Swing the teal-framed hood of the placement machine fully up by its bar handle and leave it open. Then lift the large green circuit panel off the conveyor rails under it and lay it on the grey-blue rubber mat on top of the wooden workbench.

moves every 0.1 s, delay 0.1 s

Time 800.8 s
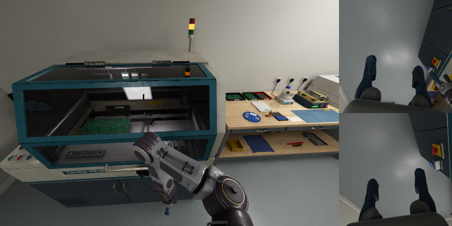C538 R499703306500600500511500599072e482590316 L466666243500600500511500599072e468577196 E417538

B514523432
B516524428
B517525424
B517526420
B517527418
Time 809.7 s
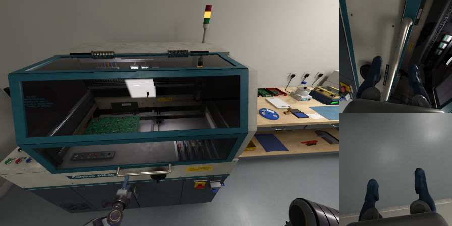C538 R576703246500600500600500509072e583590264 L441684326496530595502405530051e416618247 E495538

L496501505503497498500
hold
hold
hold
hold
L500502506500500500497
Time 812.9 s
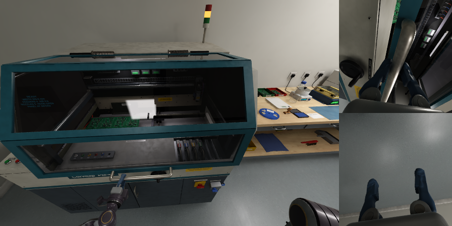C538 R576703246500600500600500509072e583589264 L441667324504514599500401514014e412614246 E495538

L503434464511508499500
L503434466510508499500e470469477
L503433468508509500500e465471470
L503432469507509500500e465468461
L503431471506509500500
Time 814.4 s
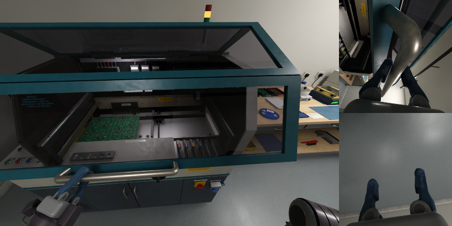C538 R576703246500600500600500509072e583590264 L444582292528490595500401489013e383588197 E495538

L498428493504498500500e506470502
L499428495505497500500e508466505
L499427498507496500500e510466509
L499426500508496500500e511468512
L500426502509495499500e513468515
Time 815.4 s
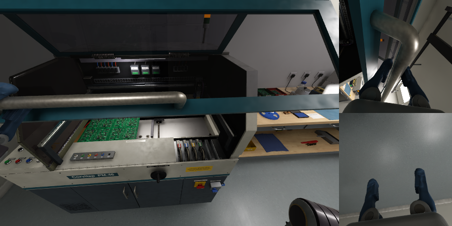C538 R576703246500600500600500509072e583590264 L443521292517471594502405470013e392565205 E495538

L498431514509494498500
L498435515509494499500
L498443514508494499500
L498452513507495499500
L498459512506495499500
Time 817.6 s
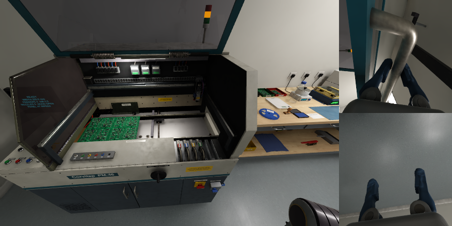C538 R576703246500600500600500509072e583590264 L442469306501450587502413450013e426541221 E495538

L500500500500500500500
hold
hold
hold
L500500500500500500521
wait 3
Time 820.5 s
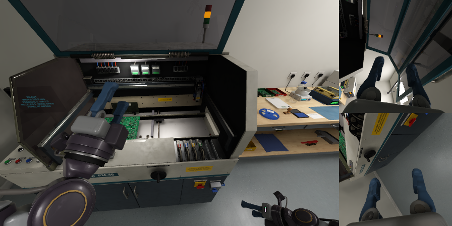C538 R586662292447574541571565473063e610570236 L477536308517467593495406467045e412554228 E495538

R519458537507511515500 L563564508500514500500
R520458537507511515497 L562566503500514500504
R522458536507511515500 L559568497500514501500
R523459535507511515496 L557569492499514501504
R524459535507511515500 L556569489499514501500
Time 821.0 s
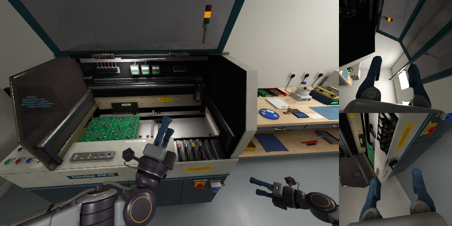C538 R594645308441558556550581470060e615574230 L503562312535468588489405470053e428556241 E495538

R524459534507511514500 L555568488499515500503
R524461532507510514500 L554564491500514500500
R523465528506509512500 L551556494500513500500
R518473521505508510500 L541543496500511500500
R512482515 L529529497499508500500
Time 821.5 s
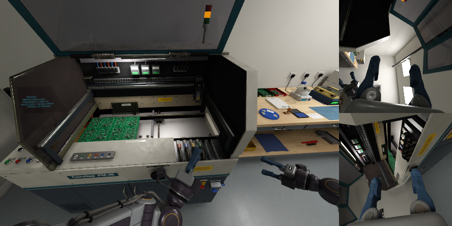C538 R603628322440540569528592472059e618582229 L526590309552468580484405473059e458562249 E495538

R506490508502503504500 L515516498
hold
R501499501
hold
hold
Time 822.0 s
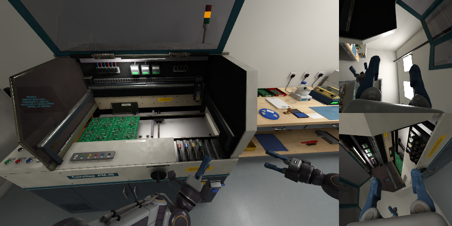C538 R606623326441534573521594473059e618584230 L533598308557469576482405475059e465568250 E495538

hold
R500502500 L500502500
R500506500e500506499 L500506500e502505499
R500512500e500513499 L500513500e502512499
R500520500e500520499 L500520500e501519499
R500527500e500525500 L500526500e502525500
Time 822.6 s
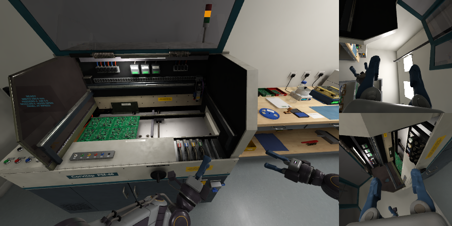C538 R607624326441534573521594474059e618584230 L533598308557469576482405475059e465567250 E495538

R500530500e500527501 L500529500e504527500
R500528500e500525501 L500527500e503526500
R500524500e500523500 L500525500e501524500
R500523500e500523500 L500524500e500524500
R500524500e500523500 L500524500e500524500
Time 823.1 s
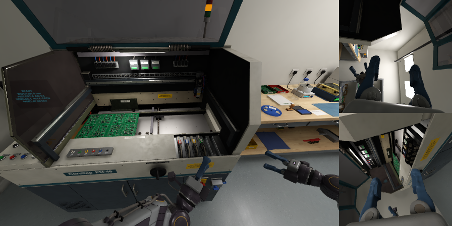C538 R607625326441534573521594473059e618585230 L533599308557469576482405475059e466567250 E495538

R500524500e500523500 L500524500e500524500
R500523500e500523500 L500523500e500523500
R500523500e500523500 L500523500e500523499
R500523500e500523499 L500523500e499523499
R500524500e500524500 L500524500e500525499
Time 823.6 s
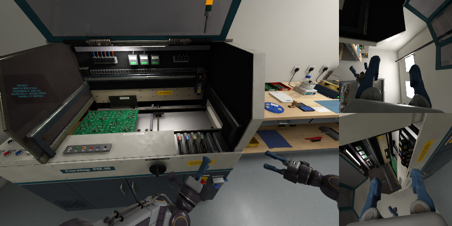C538 R607625326441534573521594473059e618585230 L533600308557469576482405475059e466567250 E495538

R500525500e500525500 L500525500e500525500
R500525500e500525500 L500525500e500526500
R500525500e500525500 L500524500e499525500
R500524500e500525499 L500524500e499525500
R500524500e500525499 L500524500e499525500
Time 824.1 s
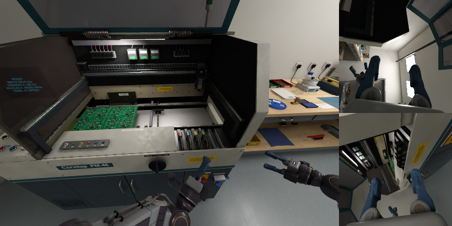C538 R607625326441534573521594473059e618584230 L533599308557469576482405475059e466567250 E495538

R500525500e500525500 L500525500e500525500
R500523500e500523500 L500523500e499524500
R500518500e500520499 L500518500e496520499
Re500513498 Le496513499
hold
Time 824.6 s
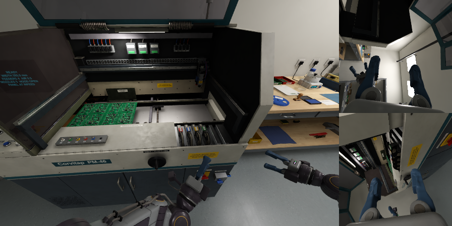C538 R607624326441534573521594474059e618584230 L533598308557469576482405475059e466567250 E495538

hold
hold
L500501500
R500501500 B503502507
B508505520
B515510537
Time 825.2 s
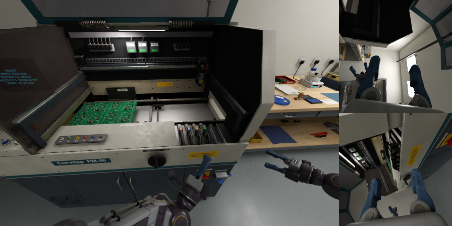C538 R607623325441534573521594473059e618584230 L533597308557469576482405475059e465567250 E495538

B521515552
B525518563
B527520569
B527520570
B526519567
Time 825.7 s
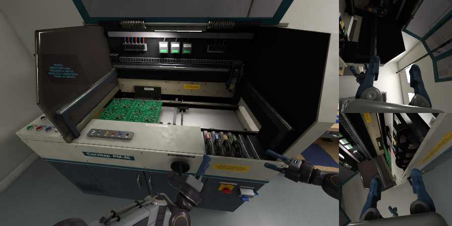C538 R606623326441534573521594474059e618585230 L533597308557469576482405475059e465567250 E495538

B523517559
B519514547
B513509532
B506504516
B505498508
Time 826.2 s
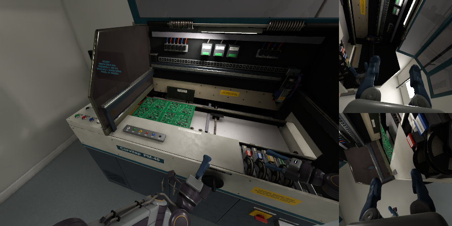C538 R606623326441534573521594474059e618585229 L533597308557469576482405475059e465567250 E495538

B512492513
B524486526
B536481539
B546477549
B553474556
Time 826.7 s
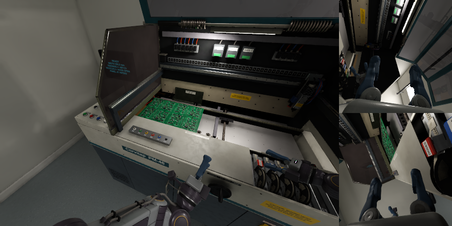C538 R606623326441534573521594473059e618585230 L533597308557469576482405475059e465567250 E495538

B557472561
B559471563
B558471562
B555473559
B549475553
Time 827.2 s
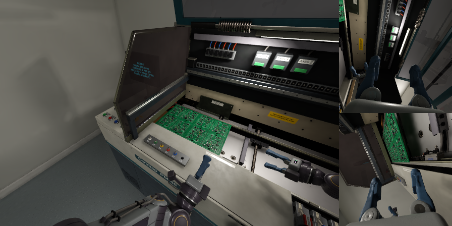C538 R606623326441534573521594474059e618585230 L533597308557469576482405475059e465567250 E495538

B542479545
B532483535
B521489524
B510495511
hold
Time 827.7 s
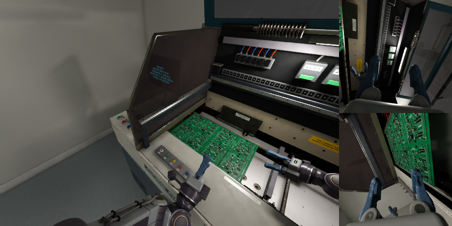C538 R607623326441534573521594474059e618585229 L533597308557469576482405475059e465567249 E495538

hold
hold
hold
hold
hold
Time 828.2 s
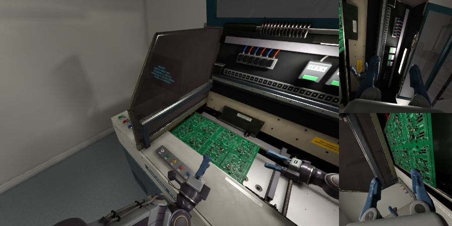C538 R607623326441534573521594474059e618585230 L533597308557469576482405475059e465567250 E495538

R501506500
R502514501
R504528501
R505540501500501500500
R506550501
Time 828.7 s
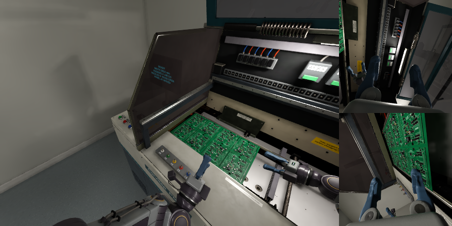C538 R607629326441534573521594473059e618587231 L533597308557469576482405475059e465567250 E495538

R506553502
R505552501
R503547501
R502537500
R502526500
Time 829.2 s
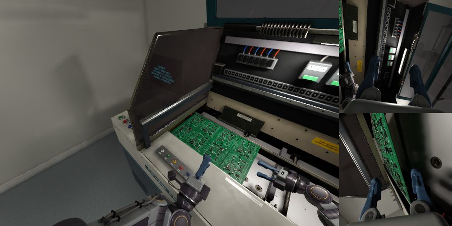C538 R609649327441534573521594474059e615602238 L533597308557469576482405475059e465567250 E495538

R501515500
hold
hold
hold
hold
R497500503500500500497
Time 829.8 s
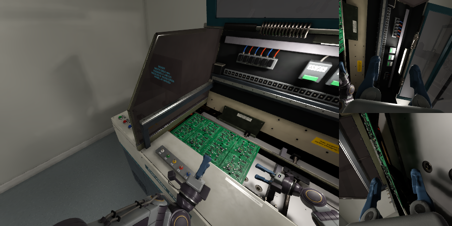C538 R609654327441534573521594473059e613609239 L533597308557469576482405475059e465567250 E495538

R493500507500500500496
R486500514
R481500520500501500495
R477500524
R476500526
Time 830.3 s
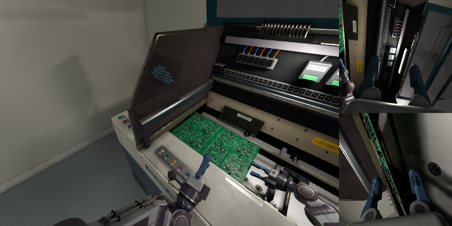C538 R605654332442534574521594473053e611609242 L533597308557469576482405475059e465567250 E495538

R476500526
R477500525500500499497
R481500520
R486500515
R492500509
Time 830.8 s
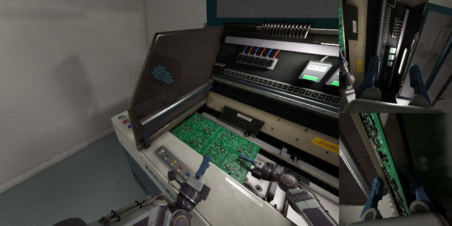C538 R595654341442534574522594473050e605611249 L533597308557469576482405475059e465567250 E495538

hold
hold
R500499501500500500460
R500499500500500500460
R500499500500500500460
R500500500500500500460
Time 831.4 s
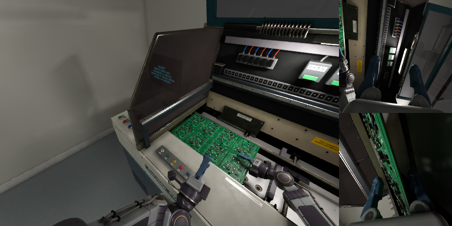C538 R594654343442534574521594473048e603612250 L533597308557469576482405475059e465567250 E495538

R501500500499500500460
R501500500499500500466
hold
hold
hold
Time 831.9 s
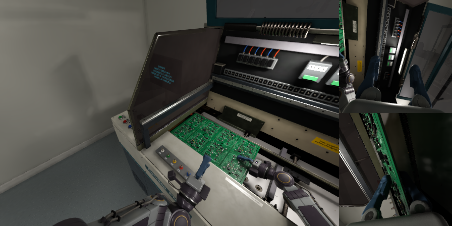C538 R594654343442533574521594474014e603612250 L533597308557469576482405475059e465567250 E495538

hold
hold
R501500499498500498500
R501496500498500499500
R501487500501500501500
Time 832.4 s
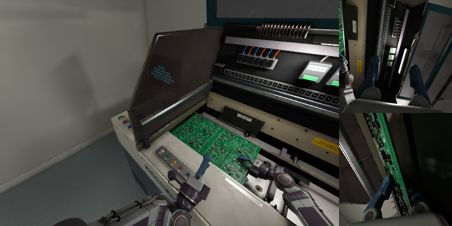C538 R594653343441529575518596477004e603613249 L533597308557469576482405475059e465567250 E495538

R500477501503500503500
R500465501508500506500
R501456501512500509500
R502452499516500512500
R503451496518500514500
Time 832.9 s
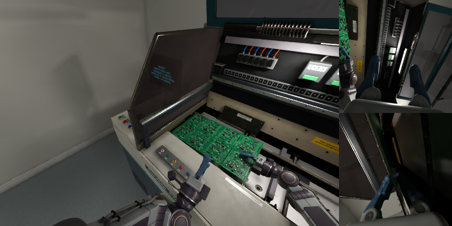C538 R594643343440521577513598484005e606609248 L533597308557469576482405475059e465567250 E495538

R504452493519500515500
R505453491520500515500
R507453487519499515500
R508452482519498514500
R507447474518497514500
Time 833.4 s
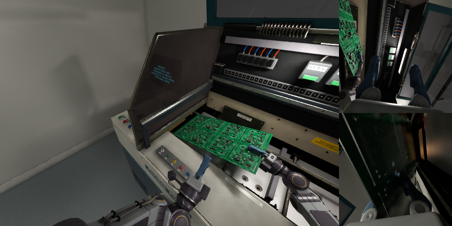C538 R596624341438490578494600507010e608611245 L533597308557469576482405475059e465567250 E495538

R506447467517496513500
R499449460514495511500
R492453456511494509500
R485461456507494506500
R481468459505493504500
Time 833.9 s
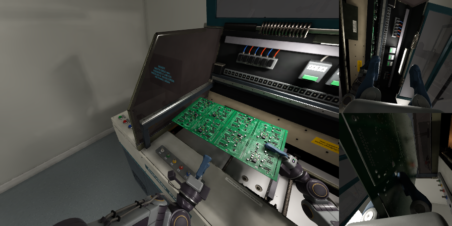C538 R597604327437467570478594525010e616605235 L533597308557469576482405475059e465567250 E495538

R482477468504494503500
R486484478
R491490488503498503500
hold
hold
